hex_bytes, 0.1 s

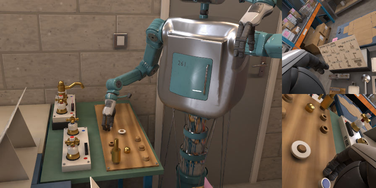R -142 680 1385, 1 100 0, -30 1 -95, 31, tips 15 24 124, 21 70 126, 4 70 125. L 316 165 875, 0 100 0, 61 0 79, 96, tips 15 12 123, 21 -106 124, 4 -106 125. Base. Camera 696, 1 34 94, 100 -3 0

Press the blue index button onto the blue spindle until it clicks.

800800800800800800AEF800800800800800800800800800800800800800800800000800800800800800800800800800800800800
